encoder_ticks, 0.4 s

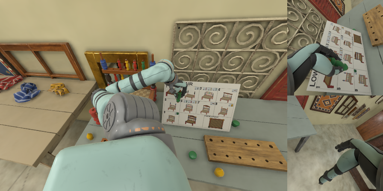R joints 57 -4 21 107 60 -164 64, 534 -211 399, -1 0 -100, 100 0 -1, 81, tips 13 -10 103, 18 89 104, 3 90 105. L joints -34 50 45 134 85 -90 46, 261 495 277, 1 0 -100, -96 -27 -1, 12, tips 13 -26 104, 20 -51 105, 5 -51 105. Torso joints 298. Base. Head 81 43. Camera 41 84 712, 6 72 -69, 99 -15 -7
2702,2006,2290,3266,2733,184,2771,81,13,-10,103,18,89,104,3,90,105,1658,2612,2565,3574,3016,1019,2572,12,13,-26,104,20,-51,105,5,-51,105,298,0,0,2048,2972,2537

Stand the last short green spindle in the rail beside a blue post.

2703,2007,2290,3265,2733,184,2772,81,13,-10,103,18,89,104,3,90,105,1553,2590,2737,3542,3094,988,2605,0,14,-40,100,19,-43,103,5,-45,102,298,0,0,2048,2971,2538
